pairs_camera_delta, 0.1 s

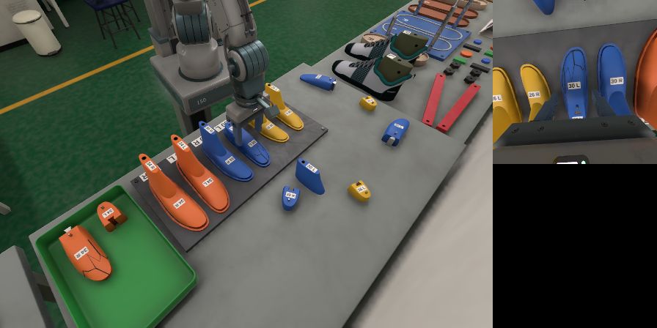R 6 -84 691, 1 59 81, -73 56 -39, 65. Base. Camera 563, -1 -59 -81

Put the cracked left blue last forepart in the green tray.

position x=+0 y=+3 z=+4 rotation rx=+0.1 ry=-0.1 rz=+0.0 | base forward=+0 left=+0 turn_left=+0.0
